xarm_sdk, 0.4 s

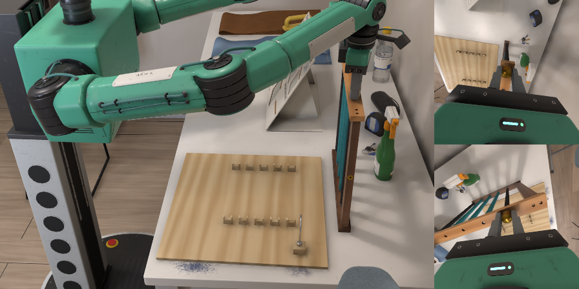R 739 -81 1126, 1 2 -100, -21 -98 -2, 22. L 739 172 1126, 0 -1 -100, 100 -3 0, 22. Base. Camera 580 -1228 1757, -13 81 -57, 99 12 -5
right.set_servo_cartesian([738.9, -80.6, 1125.7, -179.1, -0.2, -12.3])
right.set_gripper_position(172)
left.set_servo_cartesian([738.6, 172.0, 1126.0, 179.9, 0.3, 88.2])
left.set_gripper_position(172)
base.move(0.0, 0.0, 0.0)

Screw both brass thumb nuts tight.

right.set_servo_cartesian([738.6, -81.1, 1125.7, -179.6, 0.7, -67.2])
right.set_gripper_position(110)
left.set_servo_cartesian([738.4, 172.8, 1126.1, 180.0, 0.4, 33.2])
left.set_gripper_position(111)
base.move(0.1, 0.0, 0.0)
